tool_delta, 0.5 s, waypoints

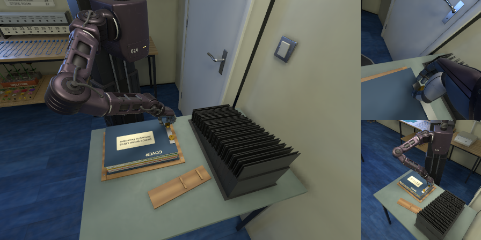R -40 577 579, 0 100 0, 69 0 72, 23, tips 12 21 104, 18 57 105, 3 57 105, -10 57 102, -23 58 92. Base. Camera 660, 4 70 72, 100 -6 0

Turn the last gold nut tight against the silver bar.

R460491500500500500499t502501500i500500500m500500499r500500500l500499500 B500500500
